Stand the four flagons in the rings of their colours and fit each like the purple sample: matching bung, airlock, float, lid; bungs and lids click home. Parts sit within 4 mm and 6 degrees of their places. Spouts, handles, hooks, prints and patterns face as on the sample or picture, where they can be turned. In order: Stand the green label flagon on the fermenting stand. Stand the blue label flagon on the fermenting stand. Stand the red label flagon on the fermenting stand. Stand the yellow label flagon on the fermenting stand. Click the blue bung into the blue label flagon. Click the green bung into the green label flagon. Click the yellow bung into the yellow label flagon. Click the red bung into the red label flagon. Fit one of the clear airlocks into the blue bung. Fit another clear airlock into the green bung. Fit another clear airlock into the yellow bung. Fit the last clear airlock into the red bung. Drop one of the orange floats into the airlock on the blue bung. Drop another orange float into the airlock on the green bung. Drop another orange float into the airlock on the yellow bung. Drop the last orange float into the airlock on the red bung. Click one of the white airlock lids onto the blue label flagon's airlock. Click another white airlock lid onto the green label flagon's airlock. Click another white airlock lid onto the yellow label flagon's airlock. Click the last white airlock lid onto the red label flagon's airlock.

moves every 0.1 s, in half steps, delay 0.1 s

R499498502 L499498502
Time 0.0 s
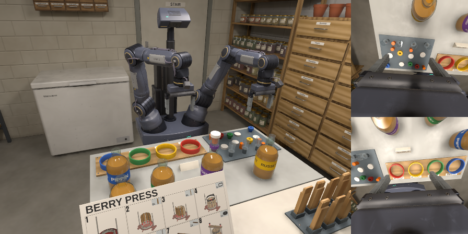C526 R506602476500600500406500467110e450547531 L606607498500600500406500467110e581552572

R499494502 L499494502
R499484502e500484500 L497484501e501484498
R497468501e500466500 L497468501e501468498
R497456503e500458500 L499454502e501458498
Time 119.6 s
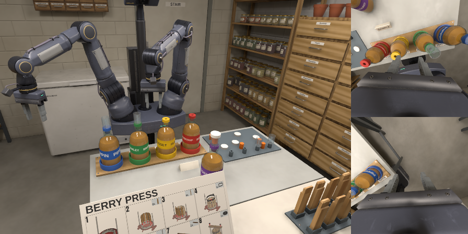C526 R350606461500600500402500518060e393520520 L478601486500600500400500499048e511519553

L608518519501486498500
L606522518498486499500
L607524516498486499500
L605526515500486500500
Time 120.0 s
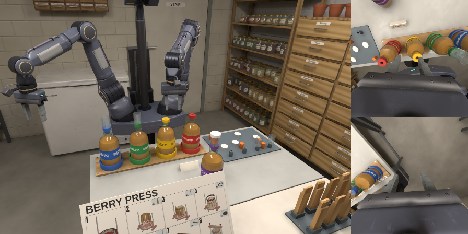C526 R350606461500600500402500518060e393520520 L504606490500600500401500488048e523518561

L605530515500484500500
L603530517501486498500
L604530517501486498500
L601530516500484500500
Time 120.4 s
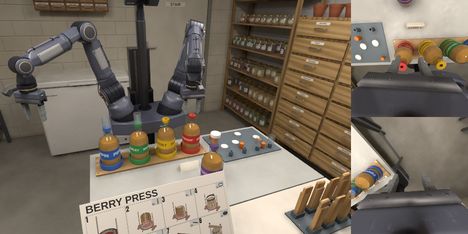C526 R350606461500600500402500518060e393520520 L524611492500600500402500478048e527519563

L603532517498484499500e510504491
L603530517498484499500
L601530516501484498503
L601530516501486498500
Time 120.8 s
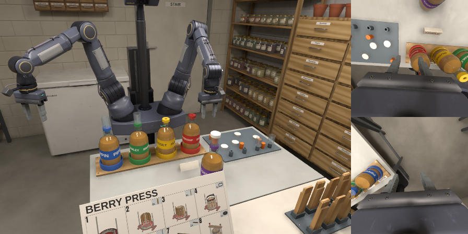C526 R350606461500600500402500518060e393520520 L549619496500600500406500465048e531520560

L603530515500486500500
L604532517500484500500
L603532517498484499500
L604532517499486497500
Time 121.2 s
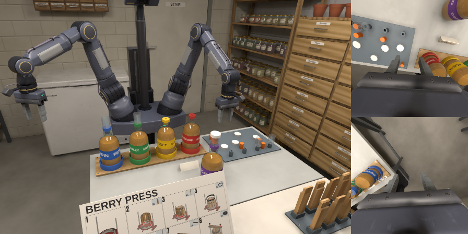C526 R350606461500600500402500518060e393520520 L571626499500600500411500455051e537524552

L603530517501488498500
L603530515500486500500
L603530515498486499500
L601532516498488499500
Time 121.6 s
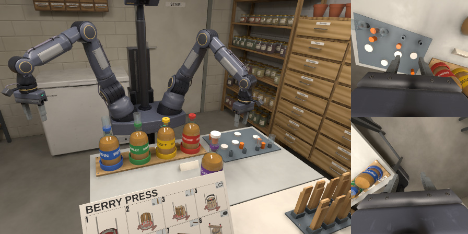C526 R350606461500600500402500518060e393520520 L590632501500600500415500447051e543530546

L601534516500488500500
L595538514501488498500
L587544513499490497500
L558546511498494499500
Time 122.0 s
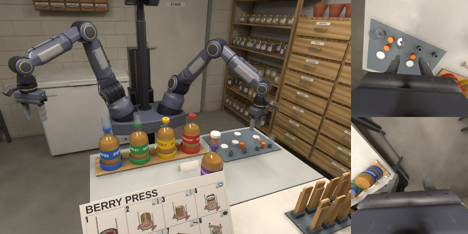C526 R350606461500600500402500518060e393520520 L614641505500600501421500439051e558544538

L526542505498496499500
L506524502
L499506502
hold
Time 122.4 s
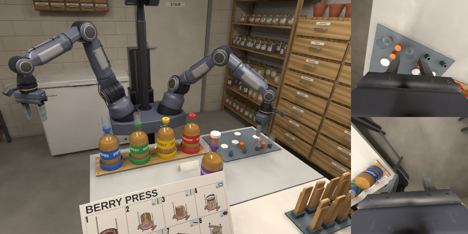C526 R350606461500600500402500518060e393520520 L620648506500600500422500437051e561548537

hold
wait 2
L498500499
L496498499
hold
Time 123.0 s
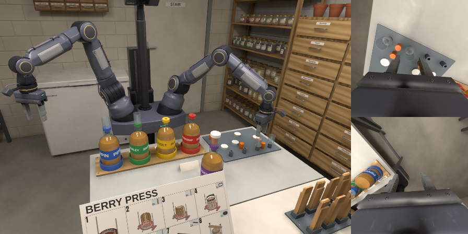C526 R350606461500600500402500518060e393520520 L620648506500600500422500437051e561548537

hold
hold
L499514502
L497530501
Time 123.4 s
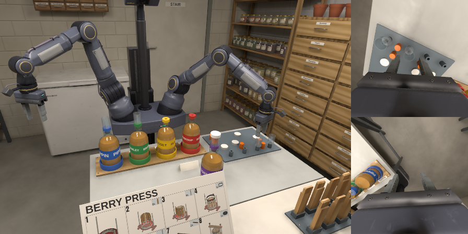C526 R350606461500600500402500518060e393520520 L619649505500600500422500437051e561548536

L497542501
L499540502
L499534502
L499524502500500500500
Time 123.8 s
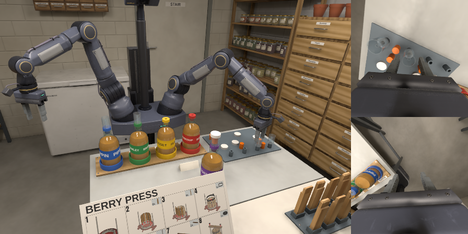C526 R350606461500600500402500518060e393520520 L619657505500600500422500437051e563551535

hold
L500502500
hold
L499498502500500500480
hold
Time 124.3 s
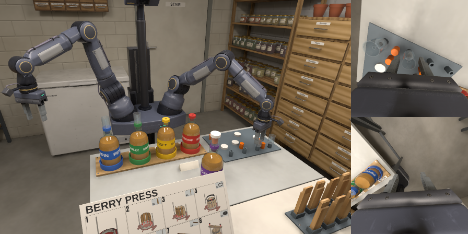C526 R350606461500600500402500518060e393520520 L619660505500600500422500437051e564553534

L499498502
hold
hold
hold
hold
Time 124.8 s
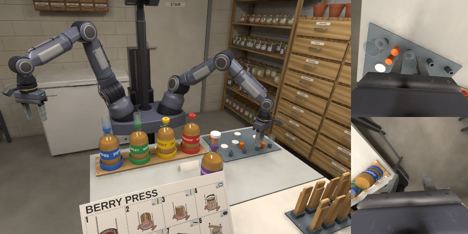C526 R350606461500600500402500518060e393520520 L619660505500600500422500437035e564553534

L499498502500500500495
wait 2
L499478502
L497456501
L489438500500502500500
L477430500500504500500e466458511
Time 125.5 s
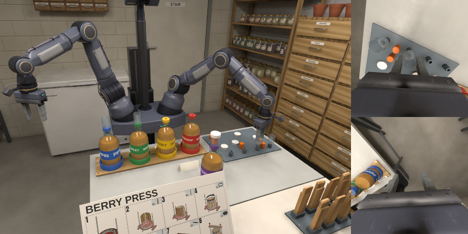C526 R350606461500600500402500518060e393520520 L619653505500600500422500437035e563551535

L448432496500506500504
L424436493500508500500
L410444495500510500500
L404448494500512500500
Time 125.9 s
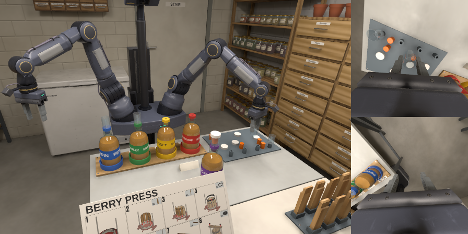C526 R350606461500600500402500518060e393520521 L604638504501600499418500442035e550536541

L404452494502512501500
L404452494502512501500
L402452494501514503500
L404452494499514502500
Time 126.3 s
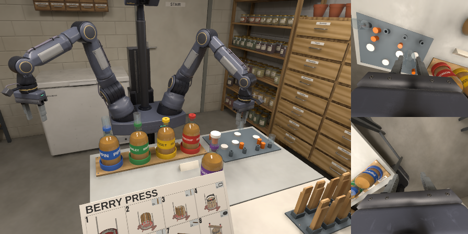C526 R350606461500600500402500518060e393520521 L586629502501600500414501449035e541528548

L405452492500514500500
L402450494500514500500
L404452494501514503500
L404452494501514503500
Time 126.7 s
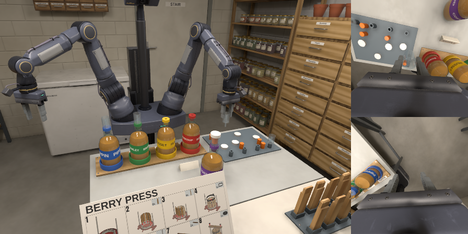C526 R350606461500600500402500518060e393520520 L565619501501600500409501458035e534522560

L407454493500514500500
L402452494500516500500
L404452494499516502500
L405452492499514502500
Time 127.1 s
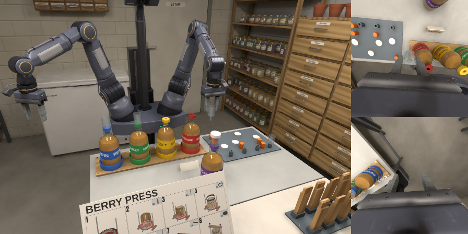C526 R350606461500600500402500518060e393520520 L544609499501600500405501469035e531520569

L402452494500514500500
L402452494500514500500
L402456494499514502500
L402462494501512503500
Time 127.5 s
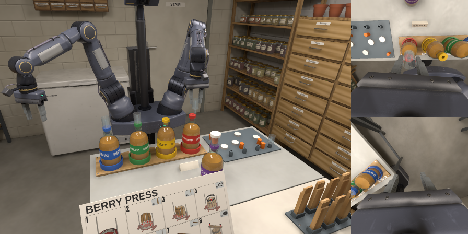C526 R350606461500600500402500518060e393520520 L523598497501600500402501479035e530519573

L400480495502512501500
L396498493500512500500
L398512494499512502500
L408520494499510502500e461494466
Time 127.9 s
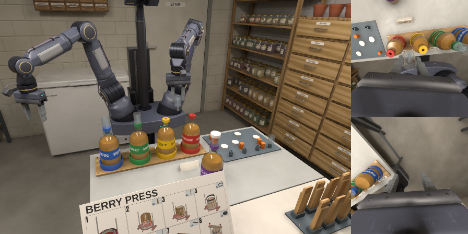C526 R350606461500600500402500518060e393520520 L501595495501600500401501488035e525518568

L437530496499506502500
L464534499500504500500
L489522502
L499508504
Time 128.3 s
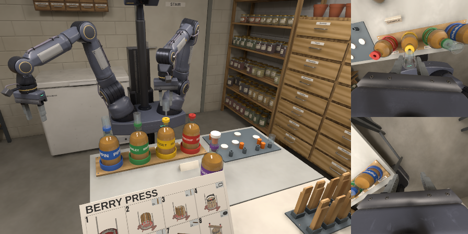C526 R350606461500600500402500518060e393520520 L489602494501600501400501493035e519517562

hold
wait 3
L503500503
hold
L503498503
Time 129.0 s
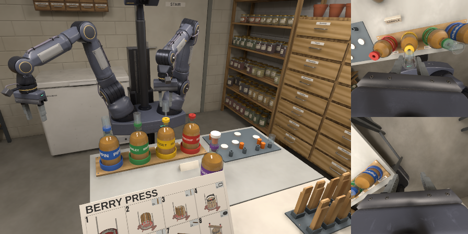C526 R350606461500600500402500518060e393520520 L489602494501600500400501492035e519517562

hold
hold
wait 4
L499514502
L499526502
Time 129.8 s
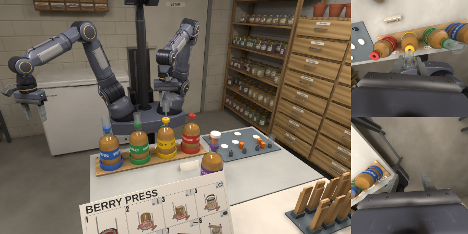C526 R350606461500600500402500518060e393520520 L489602494500600500400500492035e519517562

L500530504499500502500
L500528504
L501528503
L501532503
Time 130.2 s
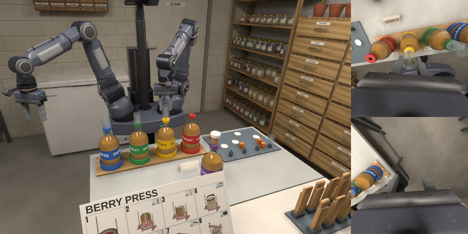C526 R350606461500600500402500518060e393520520 L489609494500600500400500492035e518518559

L501534503
L501534503
L500524504
hold
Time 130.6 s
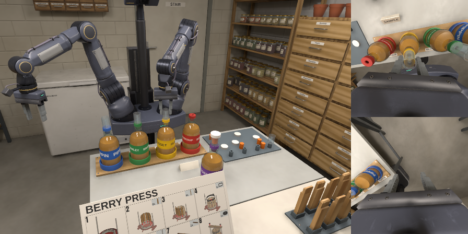C526 R350606461500600500402500518060e393520520 L489613494500600500400500493035e517518558

hold
L500506504
L500500504500500500513
hold
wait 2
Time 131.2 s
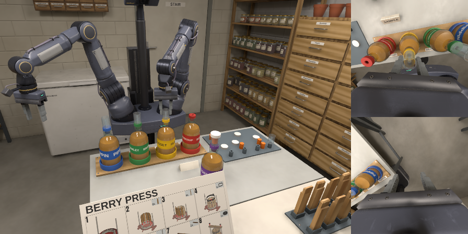C526 R350606461500600500402500518060e393520520 L489613494500600500400500492035e517518558

hold
L499498502
hold
hold
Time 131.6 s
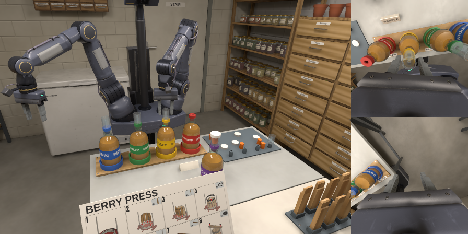C526 R350606461500600500402500518060e393520520 L489613494500600500400500492048e517518558

hold
L501474503
L508450503
L531440507500498500500
L559446509500494500500
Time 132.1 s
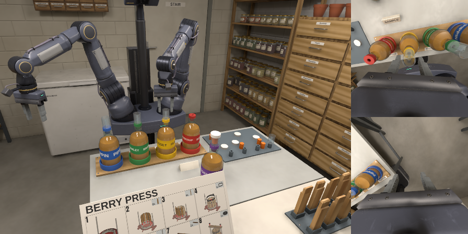C526 R350606461500600500402500518060e393520520 L489608494500600500400500492048e518518560

L587466513500492500500
L603490515500490500500
L610506515500488500500
L605512515501488498500
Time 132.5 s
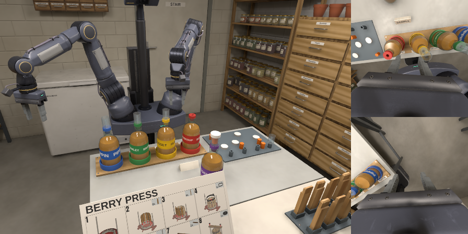C526 R350606461500600500402500518060e393520520 L506601496500600499401500487048e526518569

L605518515501488498500
L605522515500488500500
L608526514500486500500
L605528515501486498500
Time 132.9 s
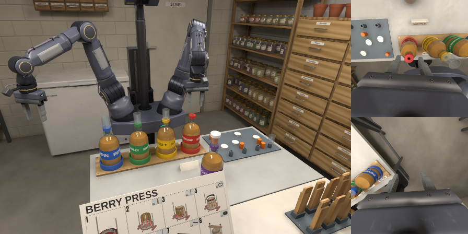C526 R350606461500600500402500518060e393520520 L529605499499600500402499478048e530519573

L601530514499486497500
L603532515498486499500
L600532513500486500500
L601534514501484498500
